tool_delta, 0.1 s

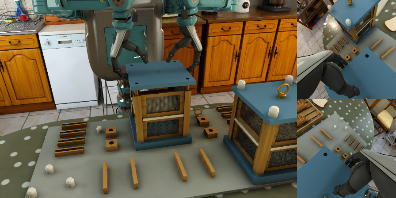R -54 301 776, 57 82 8, -81 58 -14, 70, tips 15 4 124, 22 89 126, 4 89 125. L 101 301 799, -53 84 -10, -83 -54 -13, 70, tips 15 -4 125, 21 -89 126, 4 -89 125. Base. Camera 591, -1 48 88, 100 3 0

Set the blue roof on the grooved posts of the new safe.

R499496507503500499485t500500500i500488500m500490499 L499505508497500501485t500500500i500511500m500511499
